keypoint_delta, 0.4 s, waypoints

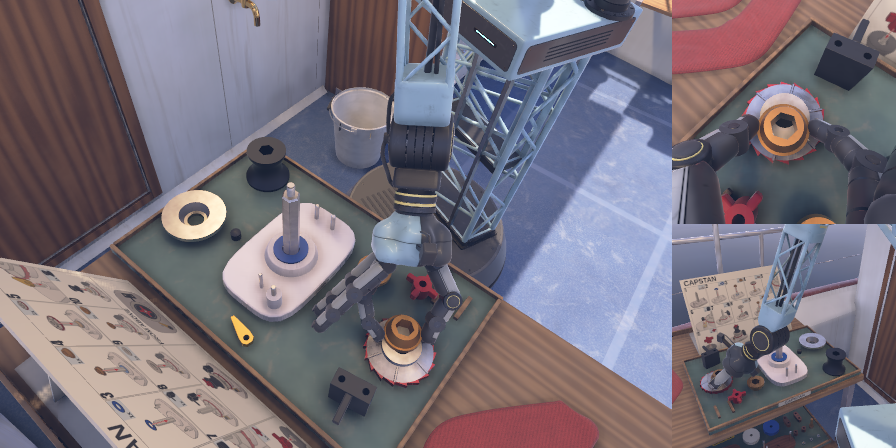R 145 648 310, -1 74 -67, -100 0 3, 52, tips 0 -39 176, 30 124 157, 0 36 178, -30 125 157. Camera 699, 5 79 61, 100 -7 0

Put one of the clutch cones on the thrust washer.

R500499500483501500518501499t500522494i500487510m500469490r500486510
